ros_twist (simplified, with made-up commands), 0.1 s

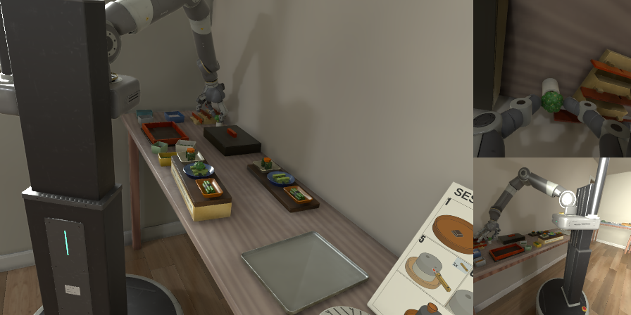R 737 -253 67, 35 -15 -93, 61 78 11, 32, tips 0 -28 176, 30 113 166, 0 27 177, -30 113 166. Base. Camera -891 -513 580, 91 8 -40, 13 -99 9

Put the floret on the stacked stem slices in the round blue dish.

twist: {linear: {x: -0.011, y: 0.005, z: 0.051}, angular: {x: 0.33, y: 0.42, z: 0.00}}
gripper: {position: 0.017}
thumb: {thumb_x: 0.000, thumb_y: 0.000, thumb_z: 0.000}
index: {index_x: 0.000, index_y: 0.000, index_z: 0.000}
middle: {middle_x: 0.000, middle_y: 0.000, middle_z: 0.000}
ring: {ring_x: 0.000, ring_y: 0.000, ring_z: 0.000}
cmd_vel: {linear: {x: 0.000, y: 0.000}, angular: {z: 0.00}}
